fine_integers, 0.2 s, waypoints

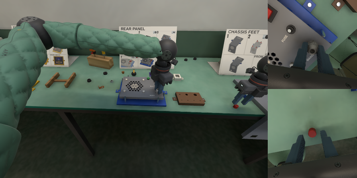R 550 -508 41, 0 0 -100, 0 -100 0, 34. L 585 -103 75, 1 0 -100, -90 -44 0, 21. Base. Head 3 41. Camera 144 -1 465, 75 4 -66, 5 -100 0
54971,-50846,4113,-31383,-3,-6,3428,58495,-10310,7462,-26688,16553,-95,2099,0,0,0,524,7163

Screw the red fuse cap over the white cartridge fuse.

54962,-50829,4076,-31385,-4,-1,3428,58402,-10221,7423,-22085,22379,-4,0,1,1,-1,544,7161
